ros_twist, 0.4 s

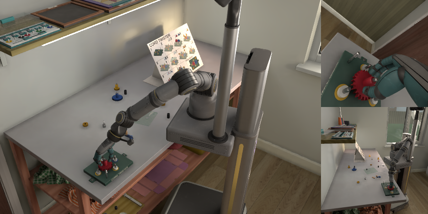R 377 400 54, 4 0 -100, 62 78 3, 29, tips 13 19 105, 20 60 105, 5 61 106. Base. Camera -271 1338 1110, 31 -76 -57, -92 -38 0

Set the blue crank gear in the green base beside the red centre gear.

twist: {linear: {x: 0.036, y: -0.088, z: 0.082}, angular: {x: 0.01, y: 0.03, z: -0.16}}
gripper: {position: 0.029}
thumb: {thumb_x: 0.000, thumb_y: 0.000, thumb_z: 0.000}
index: {index_x: 0.000, index_y: 0.000, index_z: 0.000}
middle: {middle_x: 0.000, middle_y: 0.000, middle_z: 0.000}
cmd_vel: {linear: {x: 0.000, y: 0.000}, angular: {z: 0.000}}
